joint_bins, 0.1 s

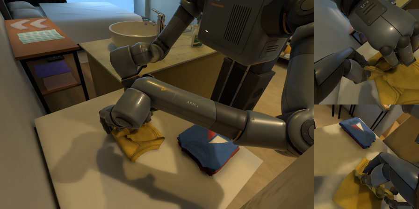R joints 27 17 -40 105 55 -93 -48, 446 24 847, 5 -13 -99, -30 94 -14, 0, tips 18 41 122, 24 57 125, 6 58 124, -13 51 121. L joints 33 41 -43 101 72 -57 -31, 551 48 848, 3 -9 -100, -26 96 -10, 1, tips 18 -42 121, 25 -60 125, 6 -60 125, -13 -53 121. Torso joints 670. Base. Camera 615 430 1274, -38 -67 -64, -89 45 6

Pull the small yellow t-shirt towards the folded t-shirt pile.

128 127 126 126 127 130 127 0 128 128 128 128 128 128 128 128 128 128 128 128 127 128 128 127 128 129 126 0 128 128 128 128 128 128 128 128 128 128 128 128 128 128 128 128
